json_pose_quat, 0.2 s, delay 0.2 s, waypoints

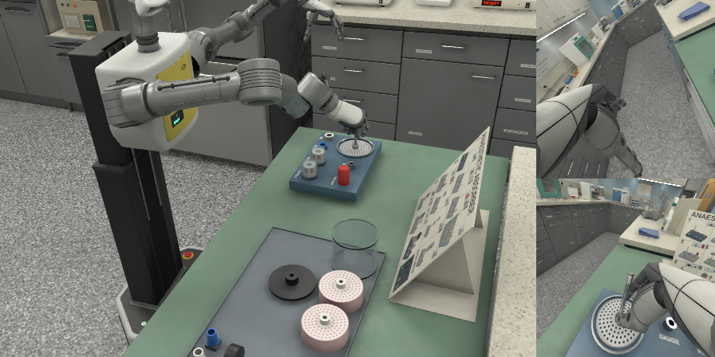R 637 178 104, 5 41 -91, 99 -15 -1, 15, tips 15 29 134, 16 72 136, 7 48 71, -11 45 64. L 444 540 274, -1 -1 -100, -93 -36 1, 104, tips 9 10 133, 25 -112 135, 7 -113 135, -11 -113 131. Base. Camera 888 -1304 954, -29 77 -56, 95 31 -7
{"right": {"position": [0.637, 0.178, 0.104], "rotation": [0.140, -0.741, -0.638, -0.157], "gripper": 0.015, "thumb": [0.015, 0.029, 0.134], "index": [0.016, 0.072, 0.136], "middle": [0.007, 0.048, 0.071], "ring": [-0.011, 0.045, 0.064]}, "left": {"position": [0.444, 0.540, 0.274], "rotation": [0.004, 0.825, -0.565, -0.001], "gripper": 0.104, "thumb": [0.009, 0.010, 0.133], "index": [0.025, -0.112, 0.135], "middle": [0.007, -0.113, 0.135], "ring": [-0.011, -0.113, 0.131]}, "base": [0.000, 0.000, 0.000]}

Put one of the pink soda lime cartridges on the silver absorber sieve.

{"right": {"position": [0.650, 0.145, 0.196], "rotation": [0.140, -0.737, -0.643, -0.156], "gripper": 0.014, "thumb": [0.015, 0.030, 0.134], "index": [0.016, 0.071, 0.136], "middle": [0.007, 0.048, 0.076], "ring": [-0.011, 0.044, 0.071]}, "left": {"position": [0.443, 0.540, 0.275]}}
